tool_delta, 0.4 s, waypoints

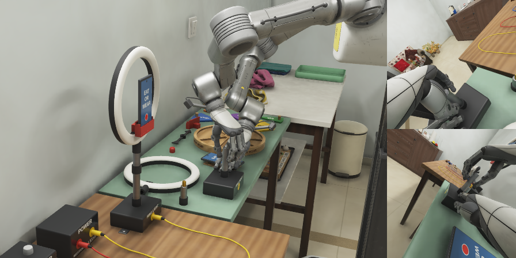R 178 698 1564, -9 99 -15, -47 -17 -86, 39, tips 30 105 101, 29 155 104, 5 166 109, -19 156 105. L 123 592 1439, 0 100 -1, -75 0 66, 28, tips 15 -28 134, 25 -72 135, 6 -72 135, -11 -72 131. Base. Camera 1490, 1 33 94, 100 -4 0

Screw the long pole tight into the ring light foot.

R500496506506501501485t500500500i500500500m498480518r500500500 L500500500501499395500t500499500i500500500m500500500r500499500 B500500500
